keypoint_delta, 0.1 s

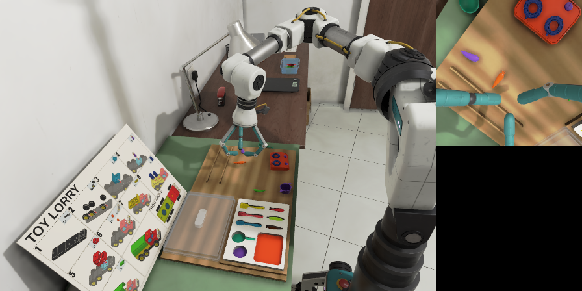R 16 640 811, -14 99 -1, 0 -1 -100, 26, tips 0 -19 167, 17 10 168, -16 10 168. Camera 699, -5 58 81, 100 9 0

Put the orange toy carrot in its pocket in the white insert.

R486515519536503497529504506t500500500i500500499m500500499
